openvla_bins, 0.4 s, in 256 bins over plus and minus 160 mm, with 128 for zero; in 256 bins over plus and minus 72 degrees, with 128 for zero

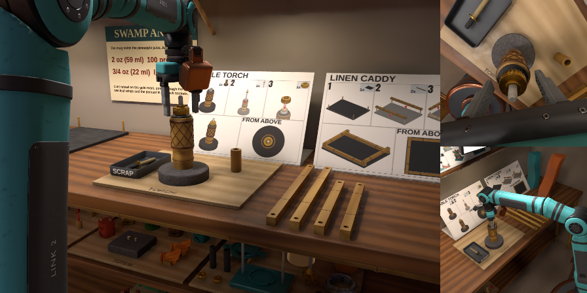R -99 -95 1006, 1 97 26, 84 -15 52, 70. Camera 364, -2 -97 -26

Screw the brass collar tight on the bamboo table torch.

127 96 118 134 122 125 162
